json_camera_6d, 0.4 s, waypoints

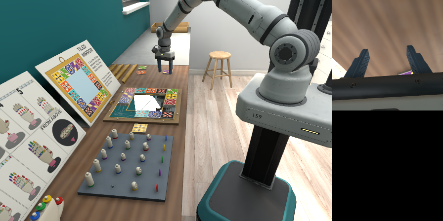R -6 -240 1222, 3 85 52, -84 -26 47, 66. Base. Camera 502, -3 -85 -53
{"arm": {"position": [-0.006, -0.240, 1.222], "rotation": [-0.539, 0.453, -0.710, -0.842, -0.261, 0.472], "gripper": 0.066}, "base": [0.000, 0.000, 0.000]}

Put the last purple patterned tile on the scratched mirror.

{"arm": {"position": [0.007, -0.293, 1.325], "rotation": [-0.261, 0.512, -0.818, -0.965, -0.116, 0.235], "gripper": 0.066}, "base": [0.000, 0.000, -0.001]}
